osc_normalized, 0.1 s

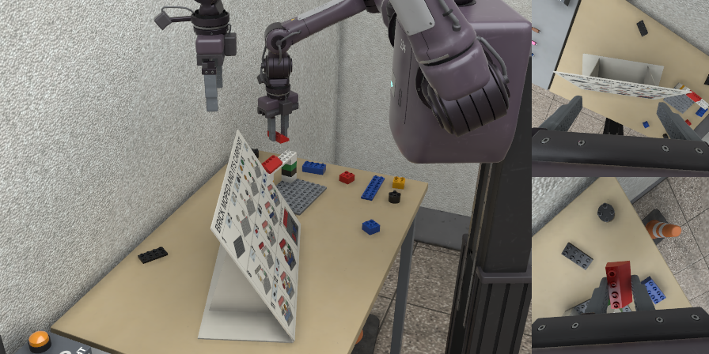R 360 -534 110, 0 -1 -100, -81 -59 0, 31. L 483 -11 445, 0 0 -100, 0 -100 0, 110. Base. Camera 367 1148 902, 2 -87 -48, -100 -1 -1

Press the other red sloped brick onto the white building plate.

[-0.008, 0.068, 0.035, 0.005, 0.000, -0.189, 0.99, 0.000, 0.000, 0.000, 0.000, 0.000, 0.000, -1.00, 0.000, 0.000, 0.000]
